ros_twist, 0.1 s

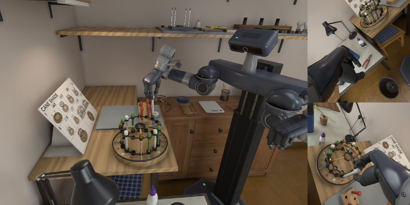R 440 -234 254, -1 0 -100, 97 23 -1, 11, tips 15 34 124, 24 59 126, 6 60 125, -10 42 56, -22 42 51. L 248 299 232, 0 -1 -100, -82 57 0, 7, tips 15 -31 125, 15 -62 125, 6 -44 74, -10 -41 66, -21 -39 59. Base. Camera 892 497 639, -48 -76 -44, -85 52 3

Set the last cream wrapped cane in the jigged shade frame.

right_twist: {linear: {x: 0.025, y: 0.045, z: -0.007}, angular: {x: 0.00, y: 0.00, z: 0.00}}
right_gripper: {position: 0.000}
right_thumb: {thumb_x: 0.000, thumb_y: 0.000, thumb_z: 0.000}
right_index: {index_x: 0.000, index_y: 0.000, index_z: 0.000}
right_middle: {middle_x: 0.000, middle_y: 0.000, middle_z: 0.000}
right_ring: {ring_x: 0.000, ring_y: 0.000, ring_z: 0.000}
right_little: {little_x: 0.000, little_y: 0.000, little_z: 0.000}
left_twist: {linear: {x: 0.001, y: 0.004, z: -0.001}, angular: {x: 0.00, y: 0.00, z: 0.00}}
left_gripper: {position: 0.007}
left_thumb: {thumb_x: 0.000, thumb_y: 0.000, thumb_z: 0.000}
left_index: {index_x: 0.000, index_y: 0.000, index_z: 0.000}
left_middle: {middle_x: 0.000, middle_y: 0.000, middle_z: 0.000}
left_ring: {ring_x: 0.000, ring_y: 0.000, ring_z: 0.000}
left_little: {little_x: 0.000, little_y: 0.000, little_z: 0.000}
cmd_vel: {linear: {x: 0.000, y: 0.000}, angular: {z: 0.00}}
